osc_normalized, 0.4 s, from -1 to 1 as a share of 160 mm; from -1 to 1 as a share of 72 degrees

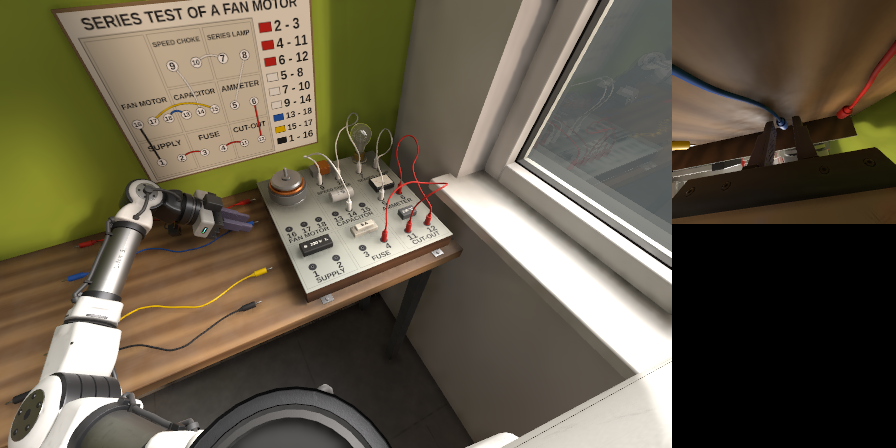R 800 2 15, 4 -77 -64, 100 5 1, 24. Base. Camera 243 -28 566, 63 -24 -74, -35 -94 0

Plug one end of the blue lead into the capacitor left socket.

[0.000, 0.000, 0.000, 0.000, 0.000, 0.000, 1.00, 0.000, 0.000, 0.000]
